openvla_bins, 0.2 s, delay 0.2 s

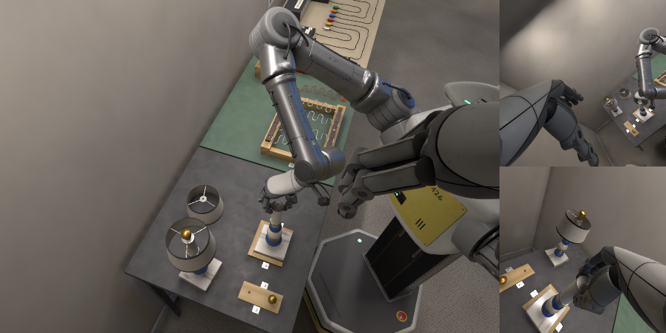R 81 121 975, 1 59 81, -100 -3 3, 26, tips 15 28 134, 27 70 136, 7 70 135, -11 47 60. L 151 39 276, 1 58 82, 89 37 -27, 104, tips 9 10 133, 25 -112 135, 6 -113 135, -11 -113 131. Base. Camera 1915, -1 -58 -82

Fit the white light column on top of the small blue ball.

128 128 128 128 128 128 27 128 128 128 128 128 128 128 128 128 128 128 128 128 128 128 128 128 128 255 128 128 128 128 128 128 128 128 128 128 128 128 128 128 128
